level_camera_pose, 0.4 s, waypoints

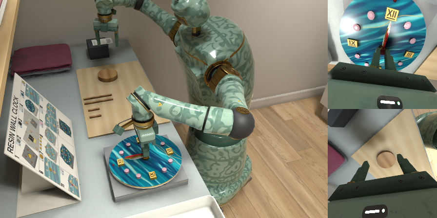R -276 658 1415, -1 100 0, 100 1 -10, 80. L -59 735 738, 2 100 1, -30 0 95, 14. Base. Camera 820, 0 60 80, 100 -1 0
R431664604499600500600501490080 L485684435502600501470500595014 B500500500

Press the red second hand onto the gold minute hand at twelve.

L485684434502600500469500595027
